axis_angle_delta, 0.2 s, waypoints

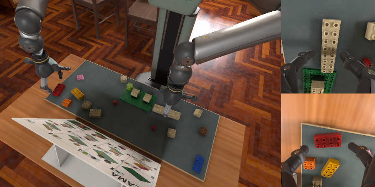R 640 -327 65, 0 0 -100, -97 -26 0, 77, tips 0 -48 145, 23 100 131, 0 47 147, -23 101 131. L 501 191 48, 1 0 -100, 100 8 1, 43, tips 0 32 145, 23 -103 129, 0 -29 147, -23 -102 129. Base. Camera 922 233 688, -55 -23 -80, -45 89 5

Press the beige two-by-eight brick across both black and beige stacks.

right position: 0.0 0.0 0.0; rotation: 0.61 -0.22 -0.76 0.3; gripper: 7.8; thumb: 0.0 0.0 0.0; index: 0.0 0.2 -0.1; middle: 0.0 0.0 0.0; ring: 0.0 0.3 -0.3
left position: 0.0 0.0 -1.2; rotation: -0.74 -0.56 -0.38 0.1; gripper: 3.4; thumb: 0.0 -0.3 0.0; index: 0.0 0.0 0.1; middle: 0.0 0.3 -0.1; ring: 0.0 0.0 -0.1
base: 0.0 -0.1 0.0
